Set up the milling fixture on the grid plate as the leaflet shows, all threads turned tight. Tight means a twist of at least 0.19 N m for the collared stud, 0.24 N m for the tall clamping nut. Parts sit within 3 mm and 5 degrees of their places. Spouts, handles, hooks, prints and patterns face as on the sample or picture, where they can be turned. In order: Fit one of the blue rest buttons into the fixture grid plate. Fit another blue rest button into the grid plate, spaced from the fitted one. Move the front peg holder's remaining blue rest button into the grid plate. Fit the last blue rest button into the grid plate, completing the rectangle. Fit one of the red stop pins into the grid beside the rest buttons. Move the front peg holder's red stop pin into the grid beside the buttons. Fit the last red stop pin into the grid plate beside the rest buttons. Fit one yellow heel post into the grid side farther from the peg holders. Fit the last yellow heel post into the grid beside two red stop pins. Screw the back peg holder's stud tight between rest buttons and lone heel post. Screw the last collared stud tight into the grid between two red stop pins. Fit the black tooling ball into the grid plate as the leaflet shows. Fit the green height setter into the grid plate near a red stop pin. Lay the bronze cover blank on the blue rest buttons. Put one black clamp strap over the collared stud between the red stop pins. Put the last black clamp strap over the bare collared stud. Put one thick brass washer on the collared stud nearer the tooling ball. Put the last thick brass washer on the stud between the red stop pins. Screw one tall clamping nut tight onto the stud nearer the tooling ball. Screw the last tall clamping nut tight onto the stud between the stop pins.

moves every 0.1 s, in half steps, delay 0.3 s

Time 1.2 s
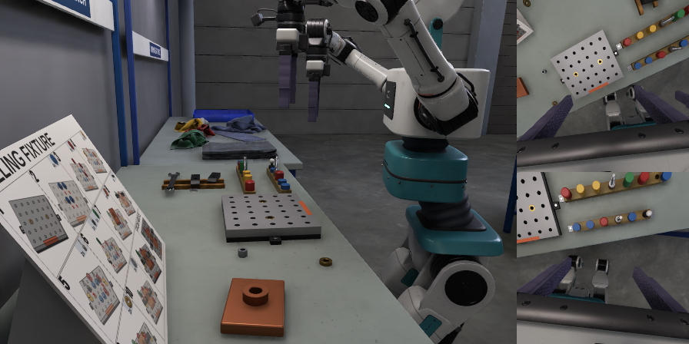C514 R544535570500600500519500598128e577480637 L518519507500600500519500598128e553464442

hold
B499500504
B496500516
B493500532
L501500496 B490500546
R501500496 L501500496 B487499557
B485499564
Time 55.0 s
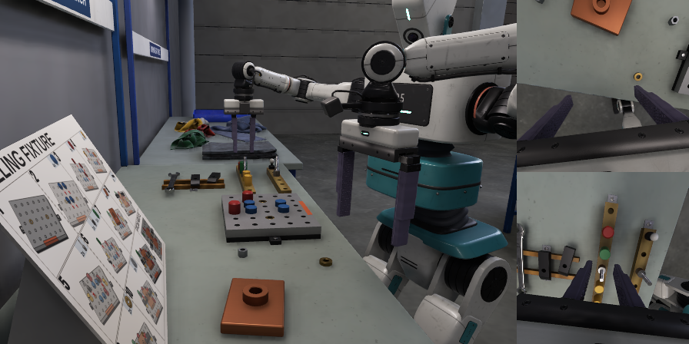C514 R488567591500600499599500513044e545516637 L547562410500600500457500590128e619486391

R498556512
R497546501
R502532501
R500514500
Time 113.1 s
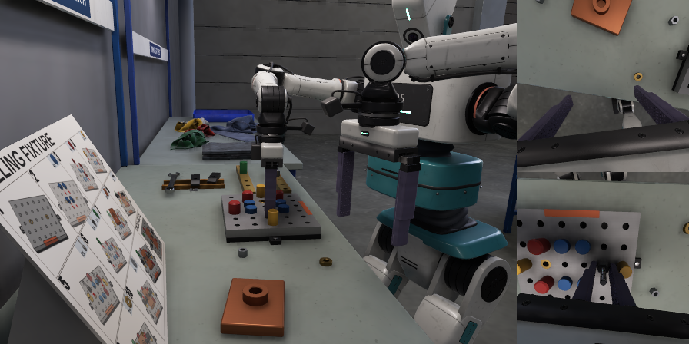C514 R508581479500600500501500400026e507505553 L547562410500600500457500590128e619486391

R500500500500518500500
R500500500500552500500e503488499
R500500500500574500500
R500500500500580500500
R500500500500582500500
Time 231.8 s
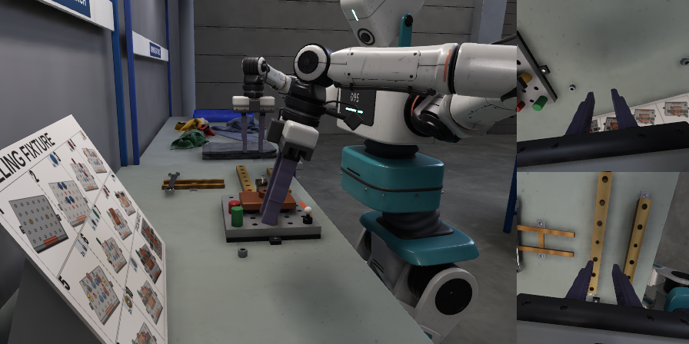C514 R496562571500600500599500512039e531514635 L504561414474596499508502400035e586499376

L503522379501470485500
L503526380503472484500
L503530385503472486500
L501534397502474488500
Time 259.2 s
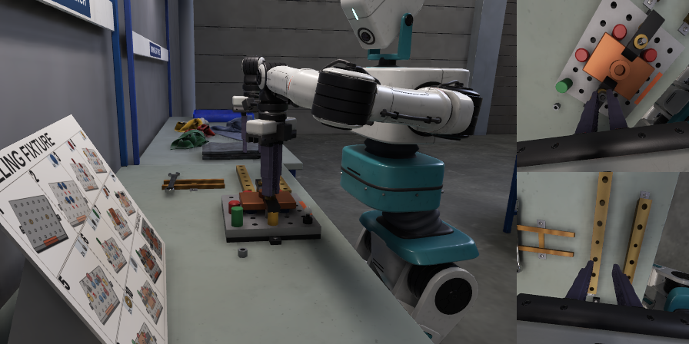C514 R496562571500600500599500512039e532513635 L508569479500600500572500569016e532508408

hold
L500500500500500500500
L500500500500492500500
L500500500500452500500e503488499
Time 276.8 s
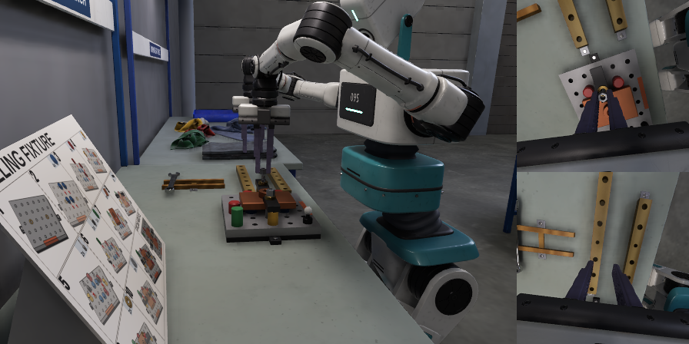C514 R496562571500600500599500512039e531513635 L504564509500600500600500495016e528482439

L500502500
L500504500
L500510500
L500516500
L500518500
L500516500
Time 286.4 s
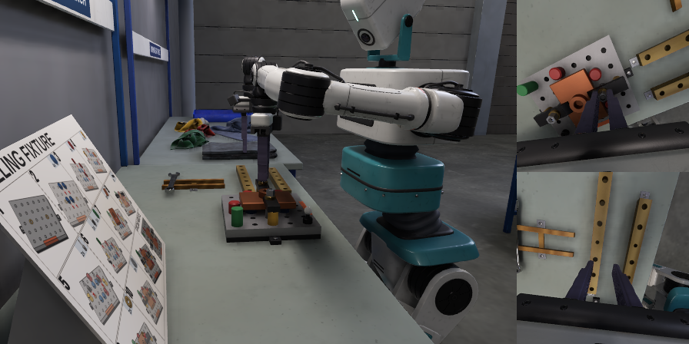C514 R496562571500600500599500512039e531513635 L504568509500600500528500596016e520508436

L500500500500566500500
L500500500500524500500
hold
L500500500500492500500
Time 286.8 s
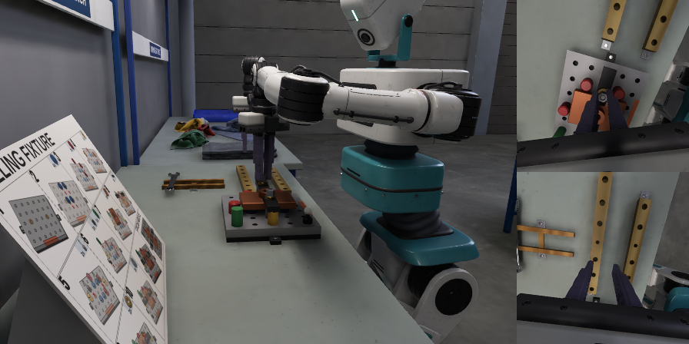C514 R496562571500600500599500512039e531513635 L504568509500600500588500547016e520510436

L500500500500450500500e501490498
L500500500500408500500
L500500500500390500500
L500500500500386500500
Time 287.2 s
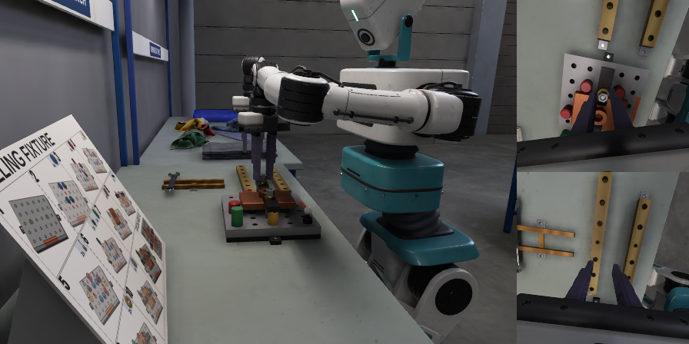C514 R496562571500600500599500512039e531513635 L504568509500600500587500550026e520510436

L500500500500386500500
L500500500500386500500
L500500500500386500500e503486497
L500500500500386500500
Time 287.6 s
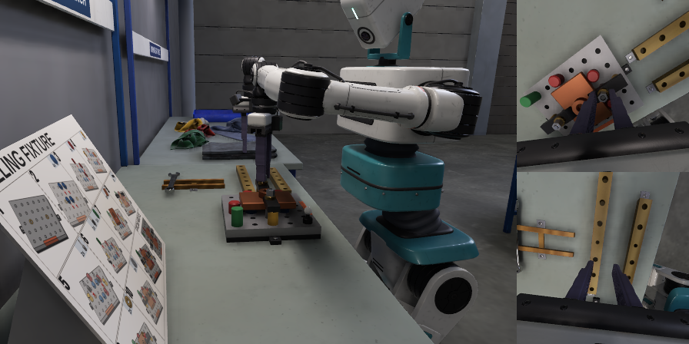C514 R496563571500600500599500512039e532513635 L504568509500600500521500598026e520508436

L500500500500386500500
L500498500502388501500
L500500500502388501500
L500500500500386500500
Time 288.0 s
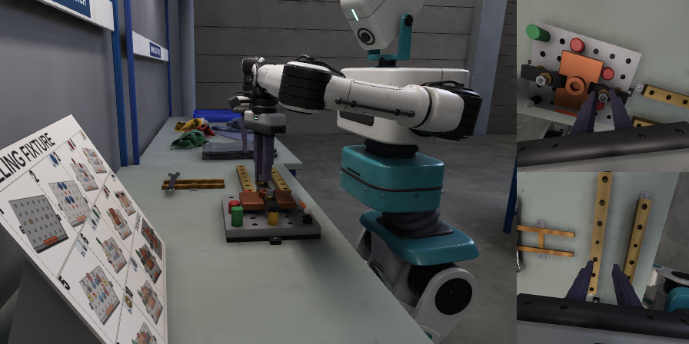C514 R496562571500600500599500512039e532513635 L504568509500600499439500579026e520505436

L500500500500386500500e504480501
L500500500500386500500
L500500500500386500500
L500500500500388500500
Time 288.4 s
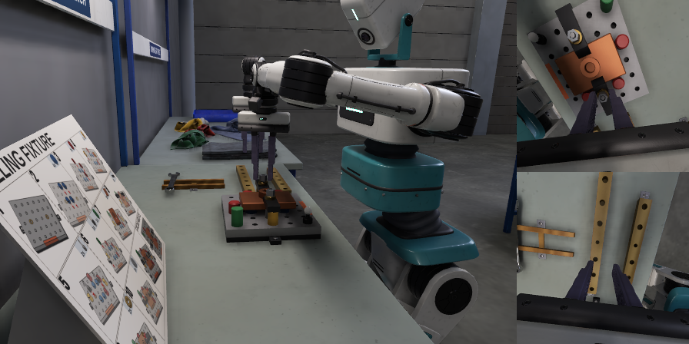C514 R496562571500600500599500512039e532513635 L504568509500600500400500504026e521503436

L500500500500388500500
L500500500500386500500
L500500500500386500500
L500500500500386500500
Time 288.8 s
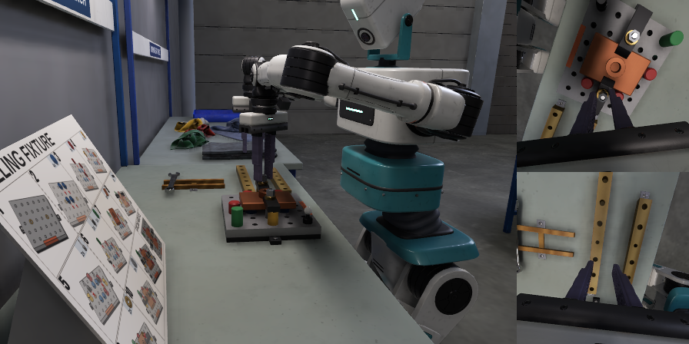C514 R496562571500600500599500512039e532513635 L504568509500600500432500426026e522499436

L500498500499386502500e509470503
L500500500500388500500
L499500502500388500500
L500500500500394500474
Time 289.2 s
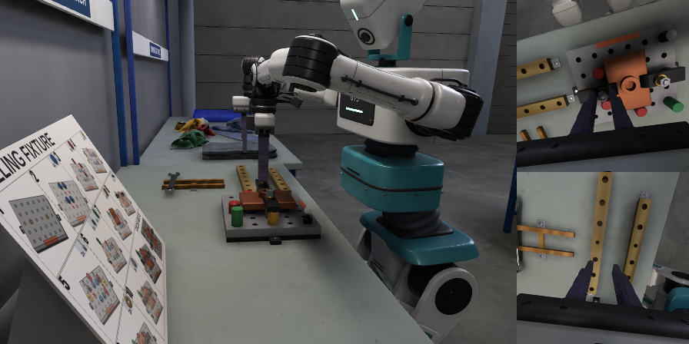C514 R496562571500600500599500512039e532513635 L504568509500600500514500401026e523495437

L500500500500434500500
L500500500500478500500
hold
L500500500
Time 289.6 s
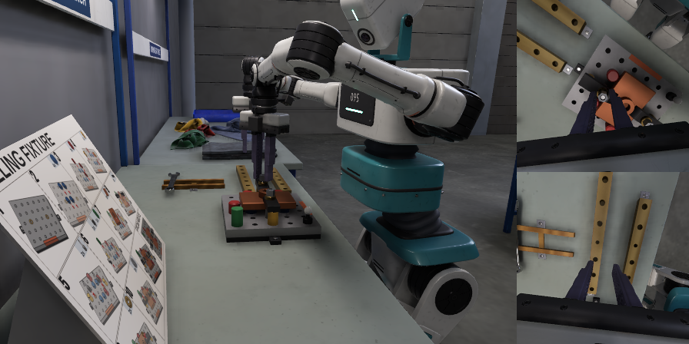C514 R496562571500600500599500512039e531513635 L504568509500600500580500440026e524489438

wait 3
L500500500500548500500
L500500500500598500500
L500500500500612500500
L500500500500612500500
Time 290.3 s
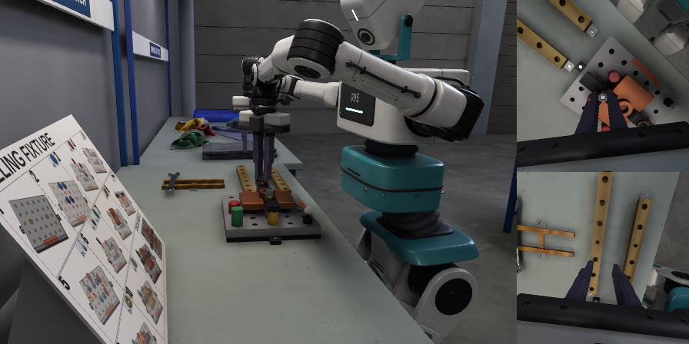C514 R496562571500600500599500512039e531513635 L504568509500600500583500444016e525489438

L500500500500614500500
L500500500500614500500
L500500500500614500500
L500500500500614500500
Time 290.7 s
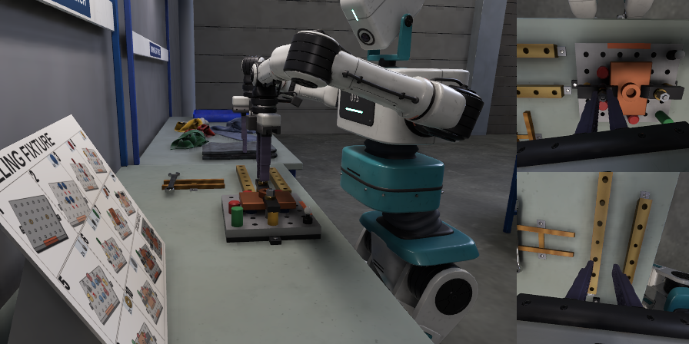C514 R496562571500600500599500512039e531513635 L504568509500600500517500401016e523494437

L500500500500612500500
L500500500500612500500
L500500500500614500500
L500500500500614500500
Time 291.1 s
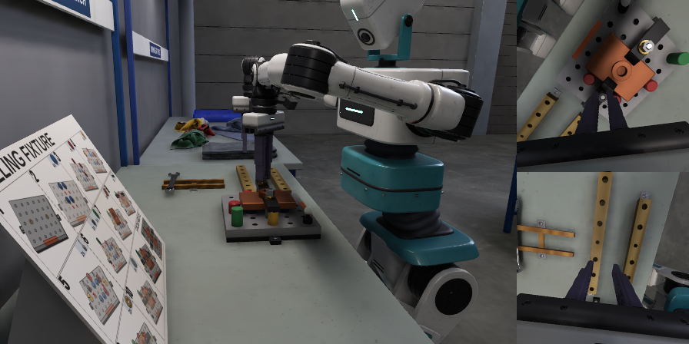C514 R496562571500600500599500512039e532513635 L504568509500600500435500424016e522499436

L501500498500614500500
L500500500500614500500e499508497
L498500499500614500500
L498500499500614500500
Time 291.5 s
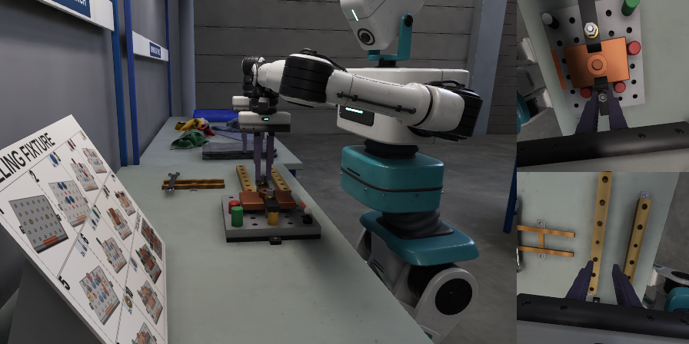C514 R496562571500600500599500512039e532513635 L504568509500600500400500500016e521503436

L498500499500612500500
L498500499500612500500
L498500499500614500500
L498500499500614500500
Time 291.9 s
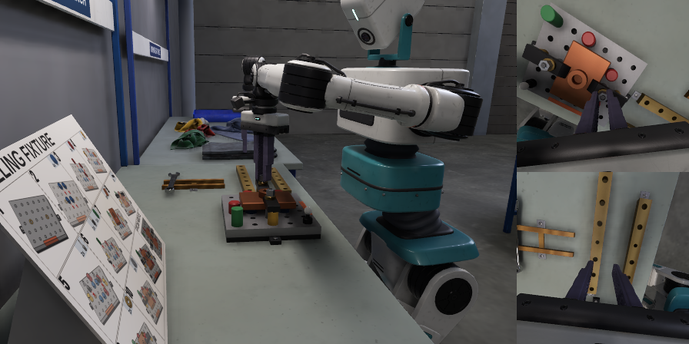C514 R496562571500600500599500512039e532513635 L504568509500600500436500577016e520505436

L498500499500614500500
L498500499500614500500
L498500499500614500500
L498500499500606500510
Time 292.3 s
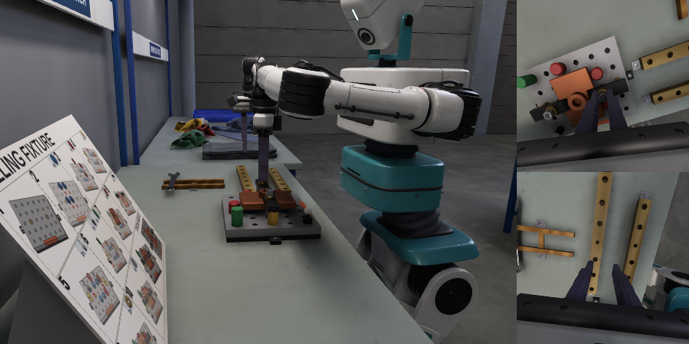C514 R496562571500600500599500512039e532513635 L504569509500600500518500598016e520508436

L500500500500564500500
L500500500500522500500
hold
hold
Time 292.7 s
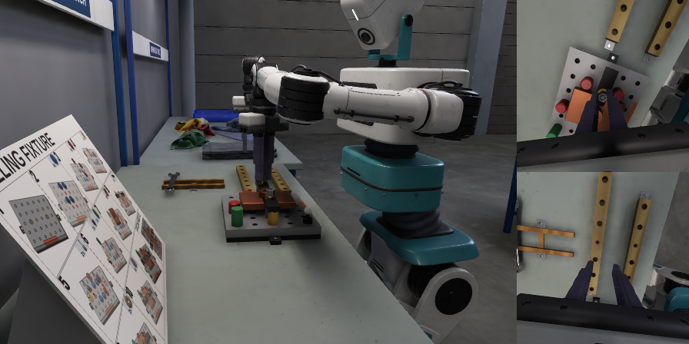C514 R496562571500600500599500512039e532513635 L504569509500600500586500551016e520510436

hold
L499500502500492500500
L499500502500450500500
L500500500500408500500
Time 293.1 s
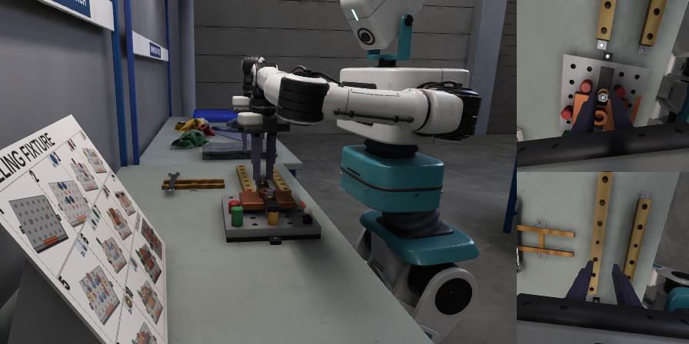C514 R496562571500600500599500512039e532513635 L504569509500600500590500543026e520510436

L500500500500390500500
L500500500500386500500e503484499
L500500500500386500500
L501500498500388500500
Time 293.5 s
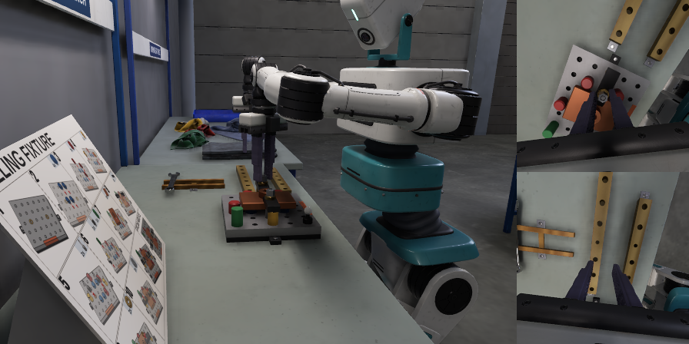C514 R496562571500600500599500512039e532513635 L504569509500600500569500572026e520510436

L500500500500388500500
L500500500500386500500
L500500500500386500500
L500500500500386500500
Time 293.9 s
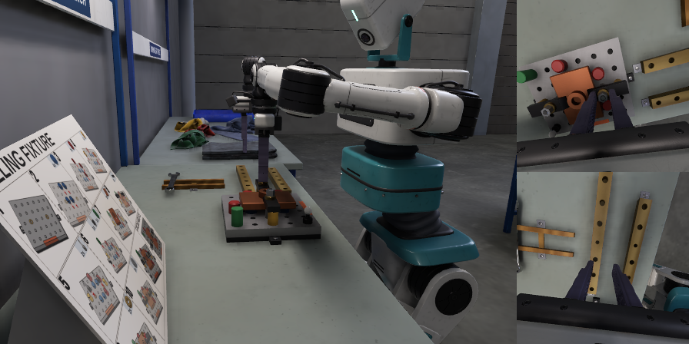C514 R496562571500600500599500512039e531513635 L504569509500600500489500599026e520507436

L500500500500386500500
L500500500500386500500
L500500500500386500500
L500498500500388500500
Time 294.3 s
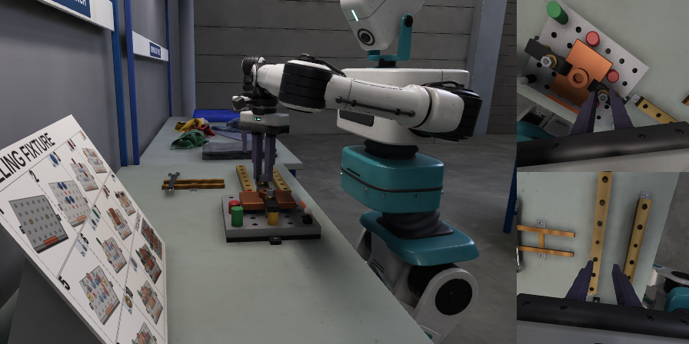C514 R496562571500600500599500512039e531513635 L504569509500600500417500555026e521504436

L500500500500388500500e504478499
L500500500499386502500
L500500500499386502500
L500500500500386500500
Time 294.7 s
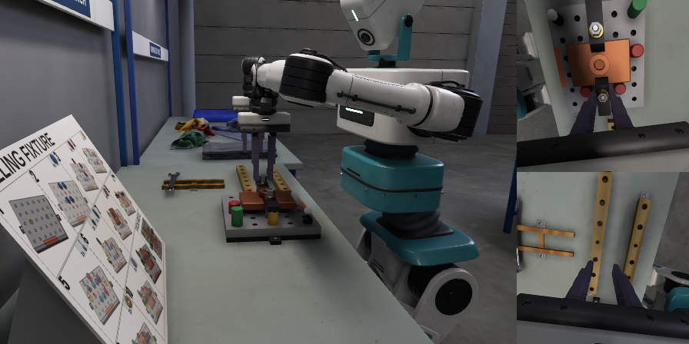C514 R496562571500600500599500512039e531513635 L504568509501600500404501472026e521502436

L500500500502386501500
L500500500500388500500
L500498500500388500500
L500500500500386500500
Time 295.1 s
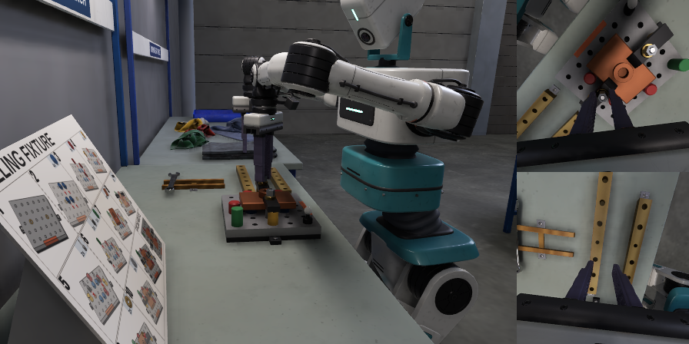C514 R496562571500600500599500512039e532513635 L504569509500600500460500408026e522497437

L500500500500386500500
L502500501500394500474
L499500502500436500500
L500500500500478500500
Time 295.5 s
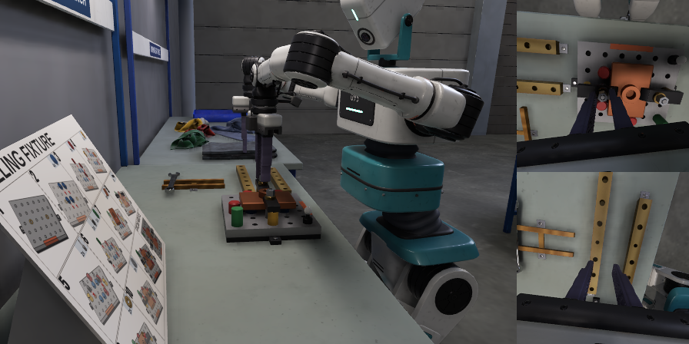C514 R496562571500600500599500512039e532513635 L504569509500600500544500410026e523493437

hold
hold
hold
hold
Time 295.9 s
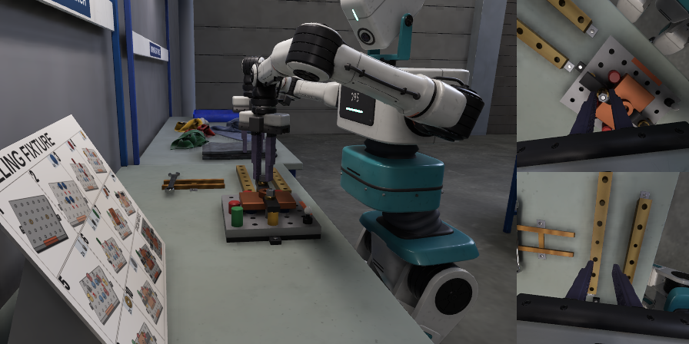C514 R496562571500600500599500512039e532513635 L504569509500600500583500444018e524490437

hold
L500500500500550500500
L500500500500598500500
L500500500500612500500
L500500500500612500500
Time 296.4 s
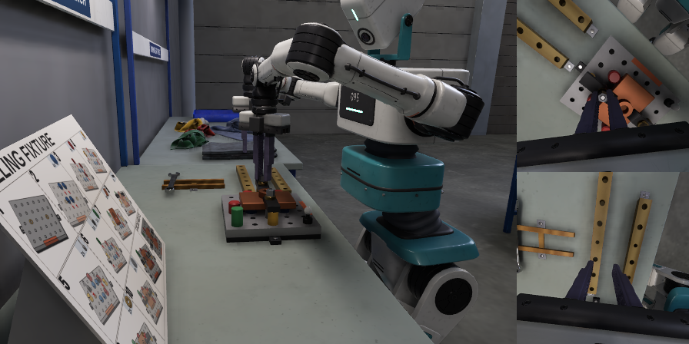C514 R496562571500600500599500512039e532513635 L504569509500600500579500439016e524490437

L500500500500614500500
L500500500500614500500
L500500500500614500500e497510501
L500500500500614500500
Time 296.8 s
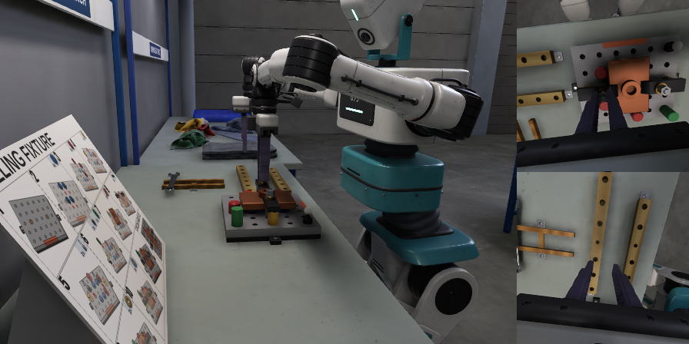C514 R496562571500600500599500512039e532513635 L504569509500600500506500400016e523495437

L500500500500614500500
L500500500500614500500
L500500500500614500500
L500500500500612500500
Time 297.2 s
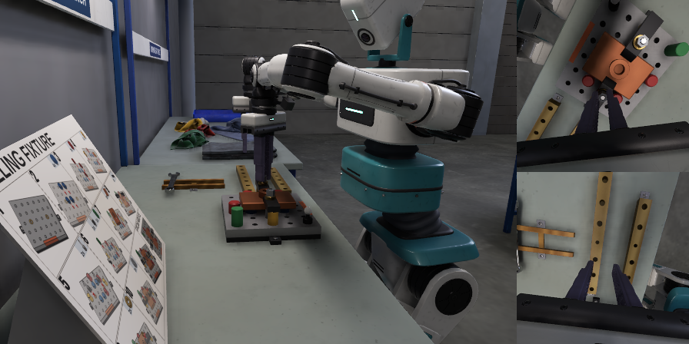C514 R496562571500600500599500512039e532513635 L504569509500600500427500432016e522499436

L500500500500612500500
L500500500500614500500
L500500500500614500500
L500500500500614500500
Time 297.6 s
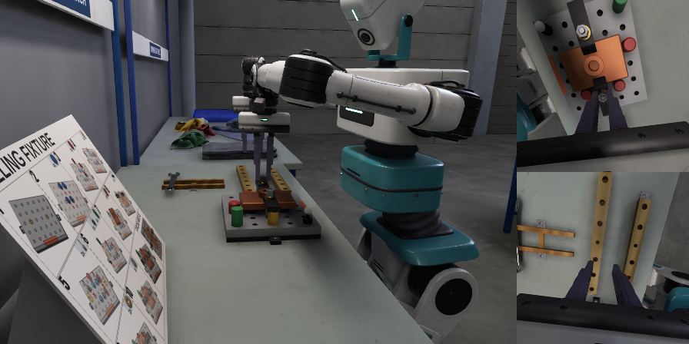C514 R496562571500600500599500512039e531513635 L504569509500600500401500512016e521503436

L500500500500614500500
L500500500500614500500
L500500500500614500500
L500500500500614500500
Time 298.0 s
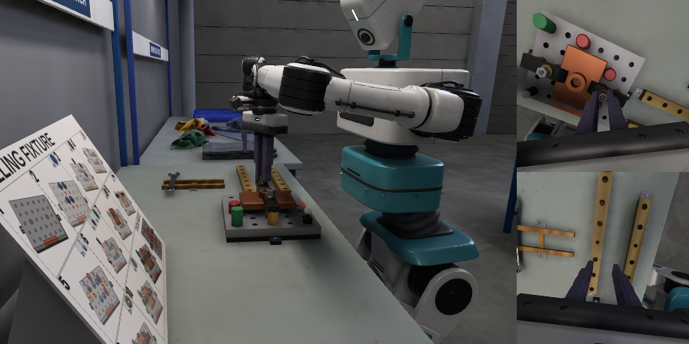C514 R496562571500600500599500512039e531513635 L504569509500600500445500584016e520506436

L500500500500614500500
L500500500500614500500
L500500500500614500500
L500500500500606500510
